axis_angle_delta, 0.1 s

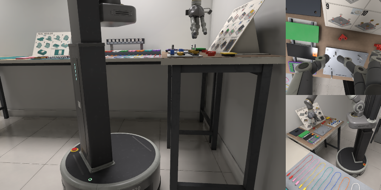R 595 -75 962, 0 1 -100, -53 -85 -1, 22, tips 0 -24 176, 30 118 163, 0 21 178, -30 118 163. Base. Camera -380 -998 909, 51 82 -26, 85 -53 -2

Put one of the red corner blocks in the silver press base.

position: 1.2 -2.4 -1.6; rotation: 0.00 0.00 -1.00 14.5; gripper: 2.2; thumb: 0.0 0.0 0.0; index: 0.0 0.3 -0.3; middle: 0.0 0.0 0.0; ring: 0.0 0.3 -0.3
base: 0.0 0.0 0.0
